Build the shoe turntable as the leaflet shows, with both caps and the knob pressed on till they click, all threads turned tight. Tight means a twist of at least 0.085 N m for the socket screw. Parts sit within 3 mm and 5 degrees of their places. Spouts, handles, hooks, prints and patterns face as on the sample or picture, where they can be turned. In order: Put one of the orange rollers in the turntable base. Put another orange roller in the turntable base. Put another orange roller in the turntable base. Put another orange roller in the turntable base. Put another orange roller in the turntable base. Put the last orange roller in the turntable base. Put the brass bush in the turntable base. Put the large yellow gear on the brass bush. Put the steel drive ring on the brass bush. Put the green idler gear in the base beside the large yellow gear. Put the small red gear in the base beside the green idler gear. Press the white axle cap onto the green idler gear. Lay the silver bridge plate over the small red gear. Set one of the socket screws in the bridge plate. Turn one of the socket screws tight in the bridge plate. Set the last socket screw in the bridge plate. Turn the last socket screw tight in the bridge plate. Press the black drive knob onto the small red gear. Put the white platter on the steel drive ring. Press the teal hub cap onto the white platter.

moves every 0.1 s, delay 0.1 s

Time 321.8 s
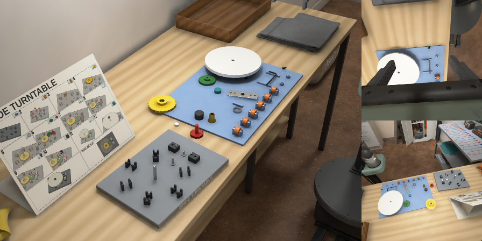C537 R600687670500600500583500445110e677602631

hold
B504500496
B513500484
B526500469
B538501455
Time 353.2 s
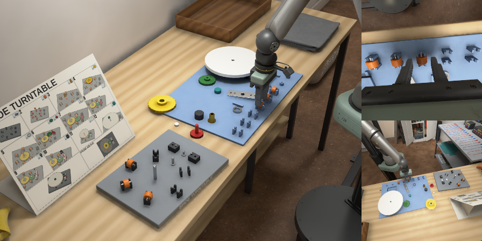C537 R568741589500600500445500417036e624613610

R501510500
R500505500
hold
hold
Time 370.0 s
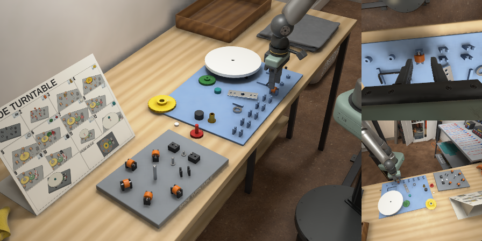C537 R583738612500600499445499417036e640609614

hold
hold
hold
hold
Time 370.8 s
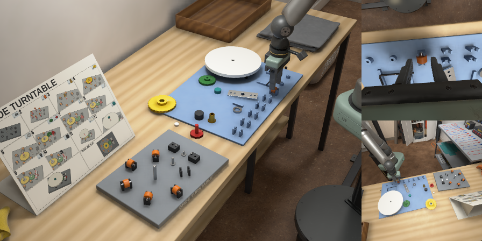C537 R583739612500600500445500416036e640610615

R500506500
R500512500
R500513500
R500510500
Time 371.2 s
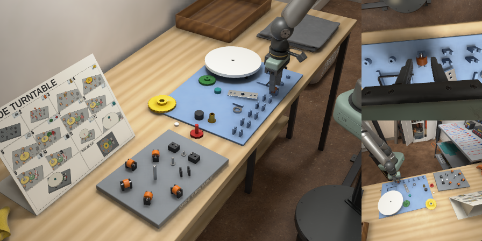C537 R583741612500600500445500416036e638611616

R500505500
hold
hold
hold
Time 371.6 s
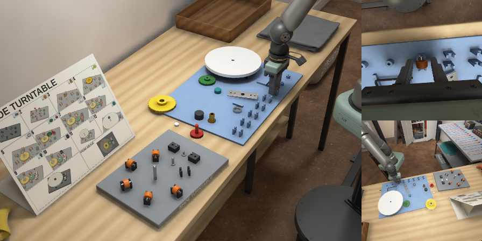C537 R583744612500600500445500416036e636612617

hold
hold
hold
hold
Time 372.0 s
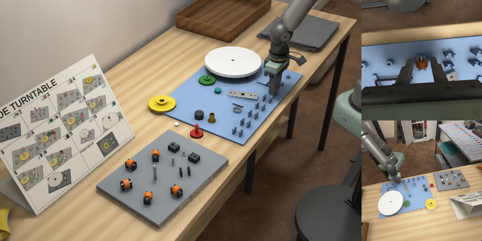C537 R583744612500600500445500416036e636612617

hold
hold
hold
R500500500500500500464
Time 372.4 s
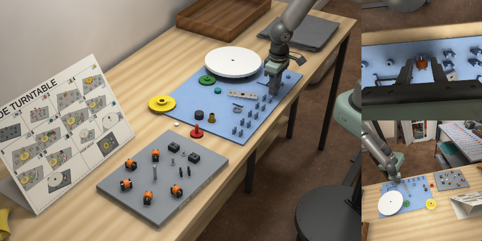C537 R583744612500600500445500416036e636612617

hold
hold
hold
hold
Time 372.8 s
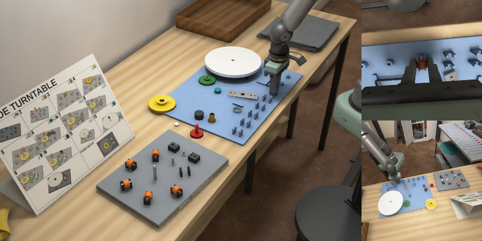C537 R583744612500600500445500416022e636612617

R500491500
R499479500
R492474489501498500500e513491486
R480476474500495500500
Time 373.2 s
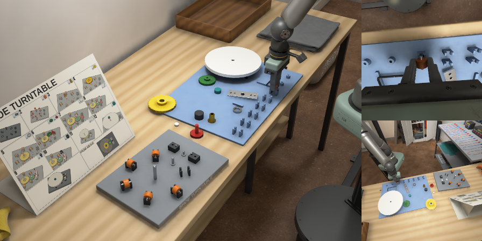C537 R583740612500600500445500416022e639610615

R471484464500493500500
R467492458500492500500
R465498456500491500500
R465500456499491500500e466513503
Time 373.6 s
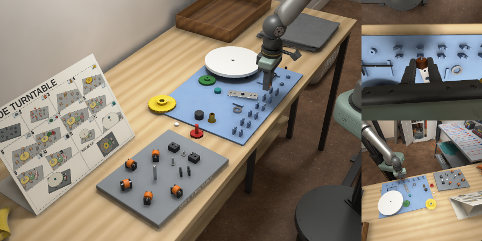C537 R572732598500600501453501412022e635609611

R465501456499491500500e465515502
R465501457500490501500e464516497
R466501456500490501500e463517493
R466501457500490500500e463519491
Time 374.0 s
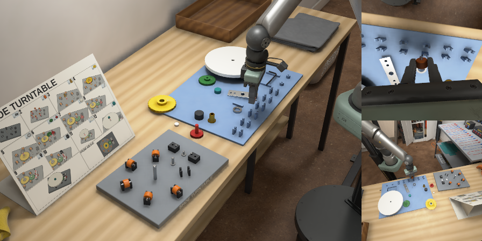C537 R557732578500600500467501406022e619616610

R465501457500489500500e463520488
R465500456500489500500e465521486
R466500456500489501500e466523483
R466501456499490501500
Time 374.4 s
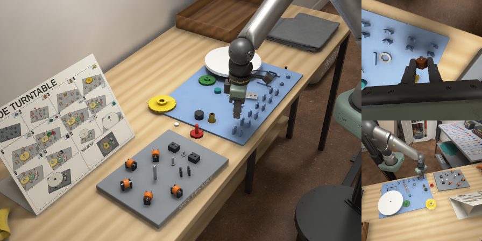C537 R543733558501600501482501402022e603625604

R465501457499490500500
R465501457500490500500
R466500456500490501500e471529471
R466500456500490501500e473531469
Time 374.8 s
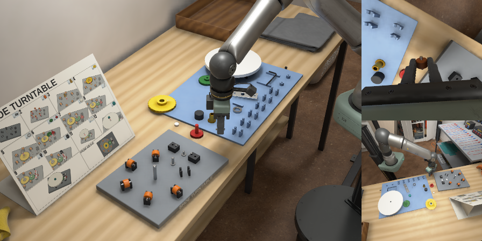C537 R528733539501600500498500400022e588636594

R465501457500491501500e475533465
R465501456500492501500
R467502457500492500500
R468504460500493500500
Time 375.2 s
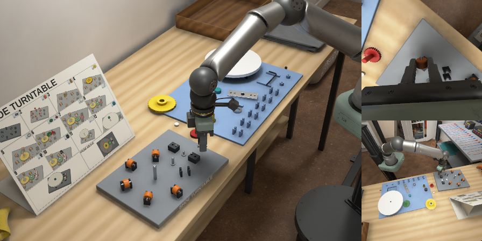C537 R513733519501600501512500401022e578651578

R475508469500495501500
R484511480
R491508491499499501500
R497504497
